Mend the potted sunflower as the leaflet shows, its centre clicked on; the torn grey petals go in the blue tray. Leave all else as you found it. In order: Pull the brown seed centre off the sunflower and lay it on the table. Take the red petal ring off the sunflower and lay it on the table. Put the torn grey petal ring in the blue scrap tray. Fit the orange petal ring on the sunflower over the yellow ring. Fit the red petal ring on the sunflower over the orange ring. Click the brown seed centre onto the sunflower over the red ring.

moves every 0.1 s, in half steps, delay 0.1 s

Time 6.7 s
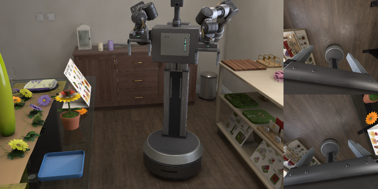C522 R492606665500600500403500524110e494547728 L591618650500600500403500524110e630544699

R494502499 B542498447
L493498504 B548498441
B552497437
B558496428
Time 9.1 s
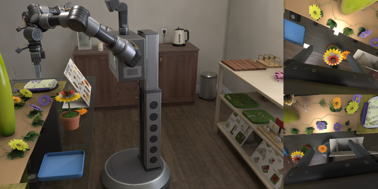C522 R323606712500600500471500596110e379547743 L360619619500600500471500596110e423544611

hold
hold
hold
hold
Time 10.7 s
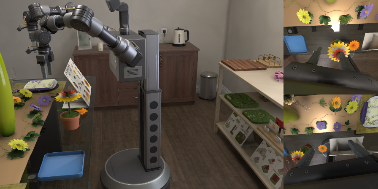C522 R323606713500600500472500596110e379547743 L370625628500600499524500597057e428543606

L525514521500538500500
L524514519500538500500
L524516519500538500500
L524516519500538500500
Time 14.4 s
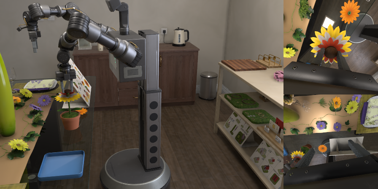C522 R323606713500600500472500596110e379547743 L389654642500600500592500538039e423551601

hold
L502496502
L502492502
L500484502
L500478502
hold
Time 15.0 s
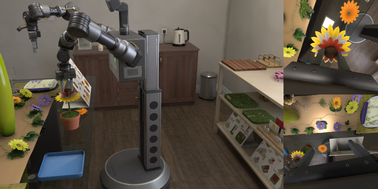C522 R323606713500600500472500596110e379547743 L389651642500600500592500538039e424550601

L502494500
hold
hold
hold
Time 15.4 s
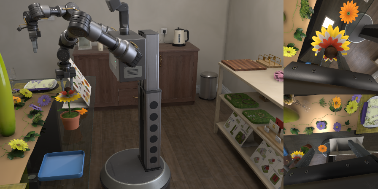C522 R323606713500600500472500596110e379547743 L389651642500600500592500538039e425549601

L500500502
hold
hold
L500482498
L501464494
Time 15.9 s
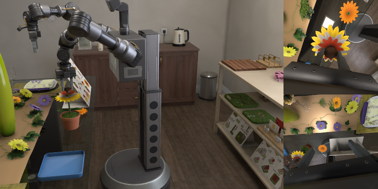C522 R323606713500600500472500596110e379547743 L389650642500600500592500538039e425549601

L502462481
L504472462e531498471
L506492431e534518448
L506508409e535538431
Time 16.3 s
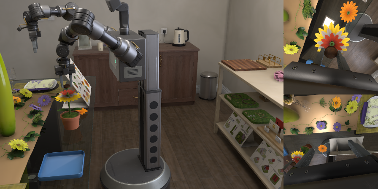C522 R323606713500600500472500596110e379547743 L389644636500600500592500538039e432548595

L506532401e532554426
L506552403e525562434
L507574415e516576438
L506588429e507580447
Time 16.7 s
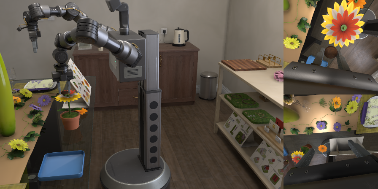C522 R323606713500600500472500596110e379547743 L391653615500600501592500538039e437561581

L505598436
L503600438e508584460
L505600438
L505600438e513582467
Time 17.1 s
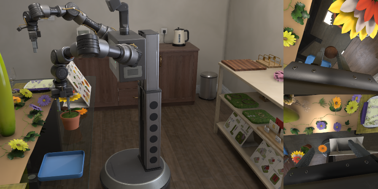C522 R323606713500600500472500596110e379547743 L392674602500600500592500538039e438578573

L505598438e516580470
L504598440
L502596451e509574484
L502594461e506576489
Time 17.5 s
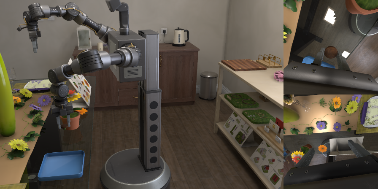C522 R323606713500600500472500596110e379547743 L393694589500600500592499538039e440594568

L502580479e499560496
L501562494
L498540502
L498526502
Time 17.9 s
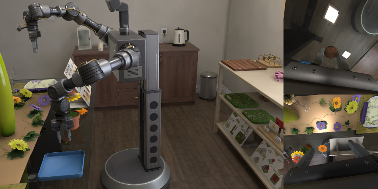C522 R323606713500600500472500596110e379547743 L393707587500600500592500538039e439603568

L498512502
hold
hold
hold
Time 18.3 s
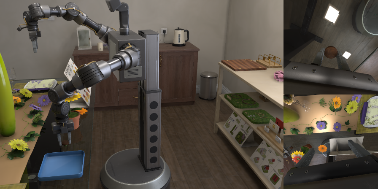C522 R323606713500600500472500596110e379547743 L393709587500600500592500538039e439604568

L500502500500500500518
hold
hold
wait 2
L500498502
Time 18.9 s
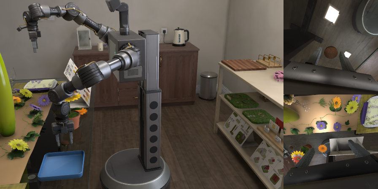C522 R323606713500600500472500596110e379547743 L393709587500600500592500538057e439604568

L500486502
L500468502
L499440506500500500540
L499414515500500500540
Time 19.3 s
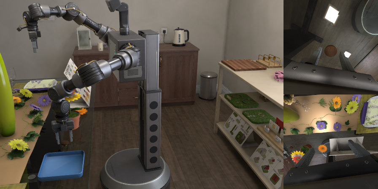C522 R323606713500600500472500596110e379547743 L392701588499600500592501538057e440601567

L498398531500500500540e506440501
L496396550500500500540e496436509
L497400562500500498529e487440515
L495402566e482442520
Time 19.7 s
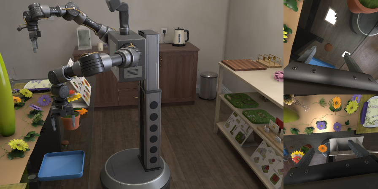C522 R323606713500600500472500596110e379547743 L392683596499600500592501538103e441589568

L494402569e479428527
L496402568e481416535
L496402570e481418539
L497402572e485412546
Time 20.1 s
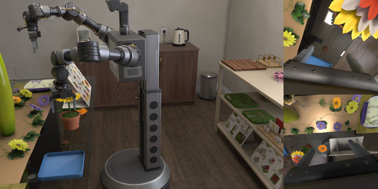C522 R323606713500600500472500596110e379547743 L391660611499600500592501538106e437573575

L495408577e482418551
L493418583e478428554
L493430593
L492442598
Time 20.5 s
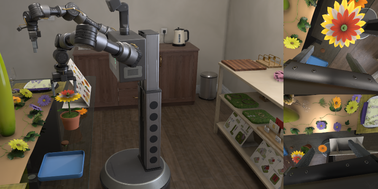C522 R323606713500600500472500596110e379547743 L390644629500600499592501538106e433559586

L494462587
L495480566
L497502544
L498520521
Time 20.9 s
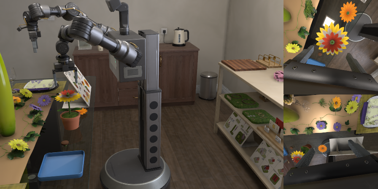C522 R323606713500600500472500596110e379547743 L389641641500600499592500538106e426554595

L500524508
hold
hold
hold
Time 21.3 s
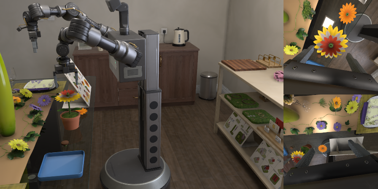C522 R323606713500600500472500596110e379547743 L389644642500600500592500538106e425556595

hold
hold
hold
L500518500
L500534500e489516498
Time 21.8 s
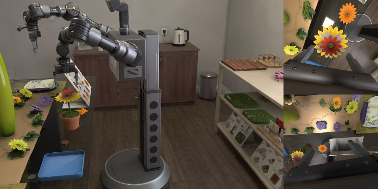C522 R323606713500600500472500596110e379547743 L389645642500600500592500538106e424557595

L500548502e484524499
L500548502e483528497
L500540500e485526497
L500528500e491518496
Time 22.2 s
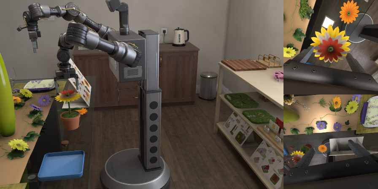C522 R323606713500600500472500596110e379547743 L389654642500600500592500538106e421562595

Le496508499
hold
L500500500
hold
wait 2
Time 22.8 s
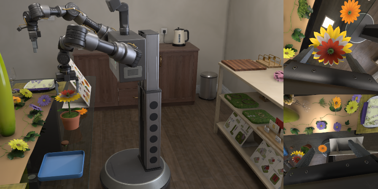C522 R323606713500600500472500596110e379547743 L389656642500600500592500538106e420564594

L500500500500500500474
hold
hold
hold
hold
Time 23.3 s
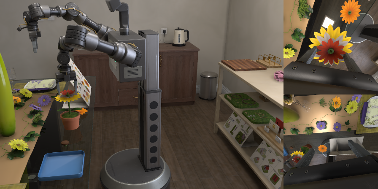C522 R323606713500600500472500596110e379547743 L388656642500600500592500538085e420564594

hold
L502490502
L502472502
L500456500
L500446498
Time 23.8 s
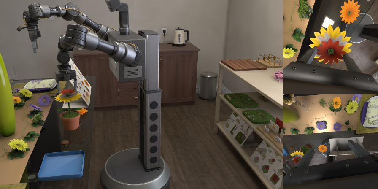C522 R323606713500600500472500596110e379547743 L389651642500600500592500538084e422561594

L496452491
L491466477
L480486453
L468498425e523504473
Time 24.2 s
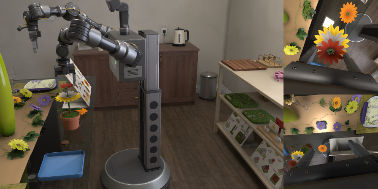C522 R323606713500600500472500596110e379547743 L387644637500600500592500538084e426557593

L460508406e522510469
L458514396e518518470
L459532402e509528474
L464554414
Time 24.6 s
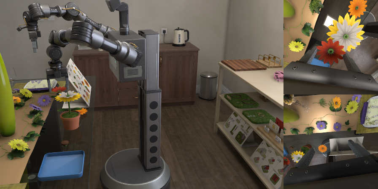C522 R323606713500600500472500596110e379547743 L379646620500600501592499538084e429561587

L470578433
L478598453
L487612466
L491618477e479570488
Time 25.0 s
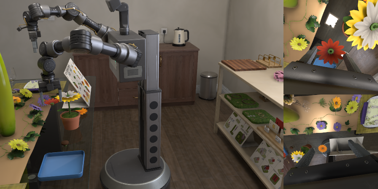C522 R323606713500600500472500596110e379547743 L374665607501600500592499538084e426573583

L492620481e478580490
L490620484e481588490
L493618485
L494614489
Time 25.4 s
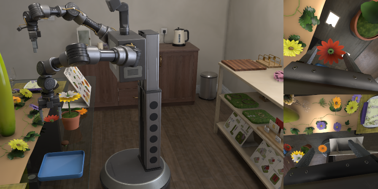C522 R323606713500600500472500596110e379547743 L372686603500600500592500538084e421590582

L497600495
L498580498
L500556500
L500536502
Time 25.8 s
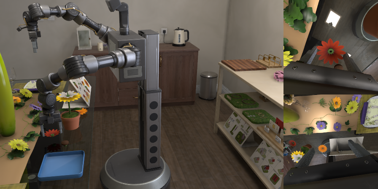C522 R323606713500600500472500596110e379547743 L371705602500600500592500538084e419602583

L500520502
hold
hold
L500500502
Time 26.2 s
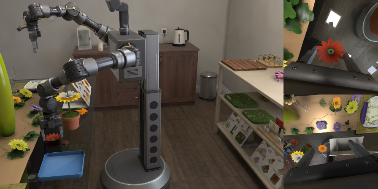C522 R323606713500600500472500596110e379547743 L371709602500600500592500538084e418603584

hold
L500500502500500500520
L500500500
hold
hold
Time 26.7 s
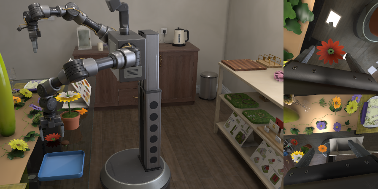C522 R323606713500600500472500596110e379547743 L371709602500600500592500538104e418603584

L500496500
L500480500
L500458502500500500506
L500428502e509448494
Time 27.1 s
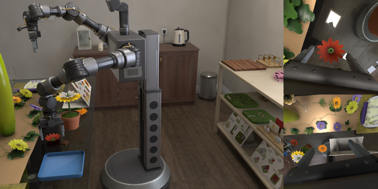C522 R323606713500600500472500596110e379547743 L371703602500600500592500538110e419601583

L503406504e516432490
L504394507500498500500e519430492
L504388509e520430496
L504386511e518430500
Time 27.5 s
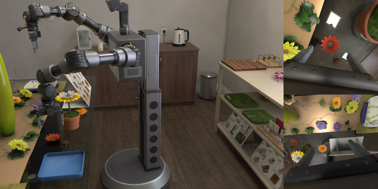C522 R323606713500600500472500596110e379547743 L372684603499600500592501539110e423587582

L502386512500498500500e519430504
L503390516e518432508
L507390523500498498500
L512398540502498498500e513428522
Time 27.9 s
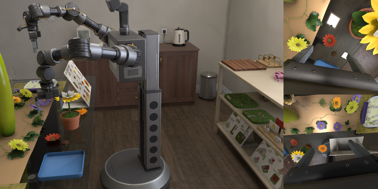C522 R323606713500600500472500596110e379547743 L373661606499600500592501540110e427573583

L516412558e508428529
L521432579500498500500e501440533
L524450597500498500500e491458535
L528470605e483470538
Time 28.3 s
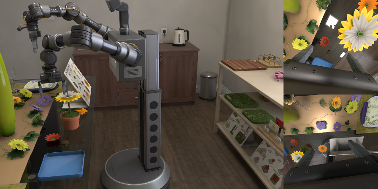C522 R323606713500600500472500596110e379547743 L377646624499600500591501542110e427561589

L528480606e480462549
L528486605502498498500e476462554
L526486597
L523496579
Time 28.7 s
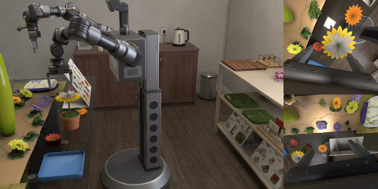C522 R323606713500600500472500596110e379547743 L383643642500600500590500543110e423554599

L516508556
L508522531
L502528512
L501520504500500500500
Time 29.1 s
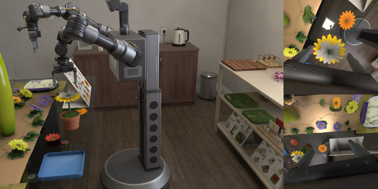C522 R323606713500600500472500596110e379547743 L385646650500600500590500543110e419556602

L500508502
hold
hold
hold
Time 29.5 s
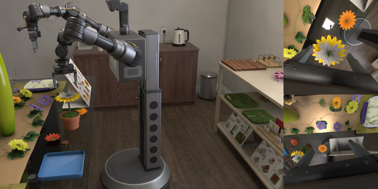C522 R323606713500600500472500596110e379547743 L385647650500600500590500543110e418556603

hold
L500518500
L500534502
L500548502
L500548500
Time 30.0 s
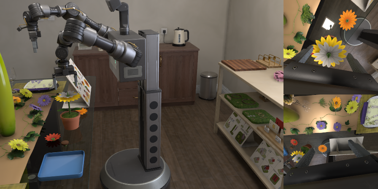C522 R323606713500600500472500596110e379547743 L385653650500600500590500543110e416560602

L500540500e488522500
L500526500e492512502
L500512502
L502504502
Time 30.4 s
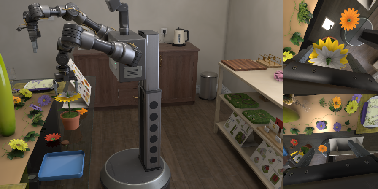C522 R323606713500600500472500596110e379547743 L385659650500600500590500543110e414564603

hold
hold
hold
L500500500500500500468
hold
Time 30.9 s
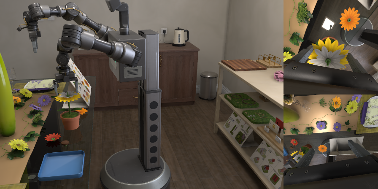C522 R323606713500600500472500596110e379547743 L385660650500600500590500543110e414564603

hold
hold
hold
hold
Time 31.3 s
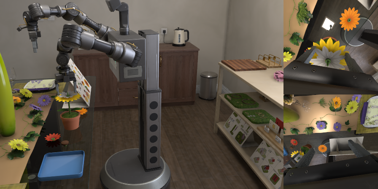C522 R323606713500600500472500596110e379547743 L385660650500600500590500543092e413564603

L500490500
L500474500
L500460500
L500452500
L502450498
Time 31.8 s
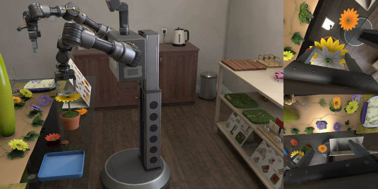C522 R323606713500600500472500596110e379547743 L385653650500600500590500543092e416559603

L501452494
L504466479
L506484460
L509500433e538500455
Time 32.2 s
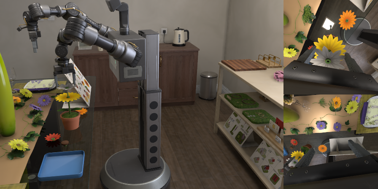C522 R323606713500600500472500596110e379547743 L385646646500600500590500543092e421556600

L512508410e547506443
L515516397e552516434
L517526394e550526435
L515536397e547532439
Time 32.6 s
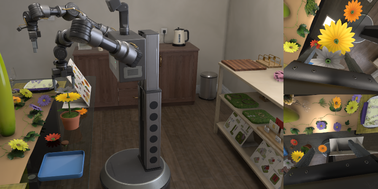C522 R323606713500600500472500596110e379547743 L388649626500600500590500543092e431559587

L514542399e544536446
L514546399e542538448
L514546399e543538452
L514548399e542538457
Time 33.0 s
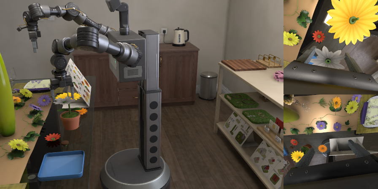C522 R323606713500600500472500596110e379547743 L390657608500600500590500543092e440567576

L514548401e537538464
L512546401e539540463
L512546401e537550464
L514548401
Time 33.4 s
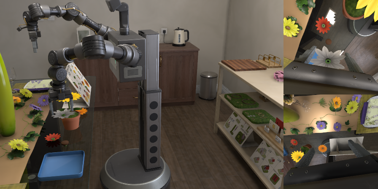C522 R323606713500600500472500596110e379547743 L393666588500600500590500543092e448576568

L514548399
L514546399e526546478
L514546401e521548481
L512548401e515550485
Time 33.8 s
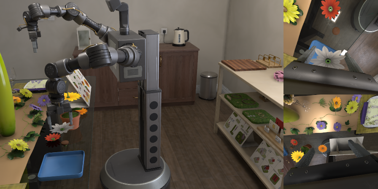C522 R323606713500600500472500596110e379547743 L396678565500600501590500543092e453585564

L512546401e504542491
L512544412e501540494
L510538429e497536496
L504534452e497534496
